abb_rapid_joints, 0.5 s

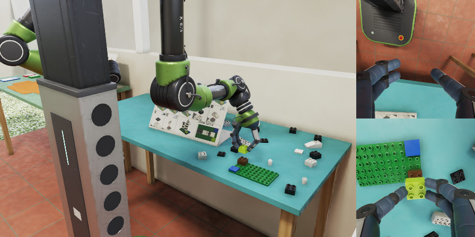R joints -3 -9 95 -38 -88 -86, 399 -266 82, 1 4 -100, -2 100 4, 25, tips 0 -21 144, 12 22 146, -12 21 146. L joints -21 -50 127 -36 -96 -63, 131 270 137, -1 0 -100, -8 100 0, 50, tips 0 34 145, 12 -33 146, -12 -33 146. Torso joints 762. Base. Camera -505 -769 581, 68 64 -35, 68 -73 -2
T_ROB_R: MoveAbsJ [-2.8,-9.3,95.5,-37.5,-87.5,-86.3], vmax, fine, tool0;
T_ROB_R: g_MoveTo 25.0;
T_ROB_R: Set_thumb [0.0,-20.7,144.0];
T_ROB_R: Set_index [11.5,21.7,146.3];
T_ROB_R: Set_middle [-11.5,21.0,146.5];
T_ROB_L: MoveAbsJ [-20.8,-50.0,127.0,-35.7,-95.7,-62.5], vmax, fine, tool0;
T_ROB_L: g_MoveTo 49.6;
T_ROB_L: Set_thumb [0.0,33.9,145.3];
T_ROB_L: Set_index [11.5,-32.7,146.4];
T_ROB_L: Set_middle [-11.5,-32.7,146.4];
Set_torso [762.2];
Set_base [0.0,0.0,0.0];

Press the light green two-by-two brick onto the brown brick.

T_ROB_R: MoveAbsJ [-2.9,-9.0,94.9,-37.5,-87.9,-86.2], vmax, fine, tool0;
T_ROB_R: g_MoveTo 10.0;
T_ROB_R: Set_thumb [0.0,8.4,129.6];
T_ROB_R: Set_index [11.5,-3.2,136.3];
T_ROB_R: Set_middle [-11.5,-5.0,135.5];
T_ROB_L: g_MoveTo 49.7;
T_ROB_L: Set_thumb [0.0,34.2,145.4];
T_ROB_L: Set_index [11.5,-32.6,146.5];
T_ROB_L: Set_middle [-11.5,-32.6,146.5];
